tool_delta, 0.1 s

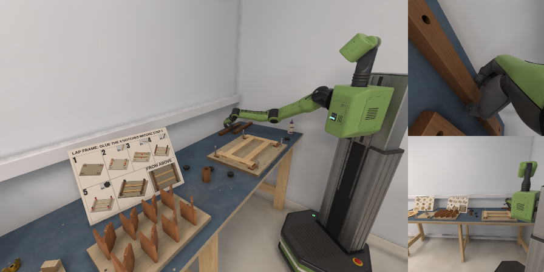R 216 548 1531, 34 84 41, -78 0 63, 26, tips 15 26 124, 24 67 125, 6 67 125, -10 42 56. Base. Camera 567, -1 37 93, 100 3 0

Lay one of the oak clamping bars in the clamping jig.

R498500498500500500485t502524492i498487496m500489496r500500499 B500500500
